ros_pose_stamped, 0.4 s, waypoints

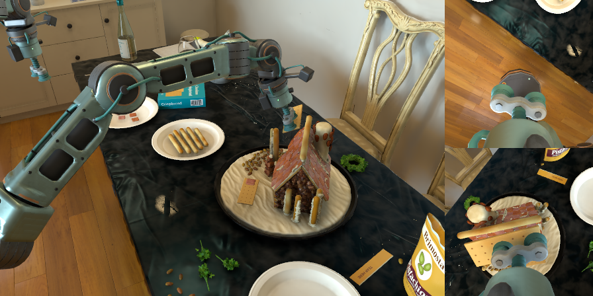R 604 -673 274, 7 -41 -91, -99 -13 -1, 0. L 490 -22 356, 3 -8 -100, -43 -90 6, 40. Camera -232 -819 802, 75 30 -58, 35 -94 -2
right_pose: {position: {x: 0.6040, y: -0.6727, z: 0.2738}, orientation: {x: 0.735, y: -0.644, z: 0.164, w: 0.136}}
right_gripper: {position: 0.0000}
left_pose: {position: {x: 0.4904, y: -0.0222, z: 0.3565}, orientation: {x: 0.974, y: -0.221, z: 0.024, w: 0.037}}
left_gripper: {position: 0.0400}

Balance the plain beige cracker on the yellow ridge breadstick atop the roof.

right_pose: {position: {x: 0.6125, y: -0.6987, z: 0.2713}, orientation: {x: 0.727, y: -0.656, z: 0.148, w: 0.139}}
left_pose: {position: {x: 0.4903, y: -0.0221, z: 0.3565}, orientation: {x: 0.974, y: -0.221, z: 0.024, w: 0.037}}
